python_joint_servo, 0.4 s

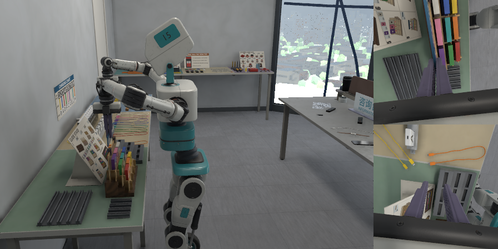R joints 127 61 -109 92 -72 102 -58, 451 -370 323, 1 1 -100, -100 2 -1, 34. L joints 124 46 -105 114 115 -91 -27, 388 190 292, 0 1 -100, -100 2 0, 4. Torso joints 392. Base. Camera 157 1817 864, -9 -95 -31, -100 10 0
right.servo_j([2.211, 1.067, -1.906, 1.611, -1.253, 1.778, -1.020])
right.gripper.move(0.034)
left.servo_j([2.172, 0.804, -1.838, 1.981, 2.013, -1.581, -0.467])
left.gripper.move(0.004)
torso.move(0.392)
base.move(0.000, 0.000, 0.000)

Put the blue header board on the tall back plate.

left.servo_j([2.162, 0.810, -1.842, 1.991, 2.002, -1.569, -0.466])
left.gripper.move(0.000)
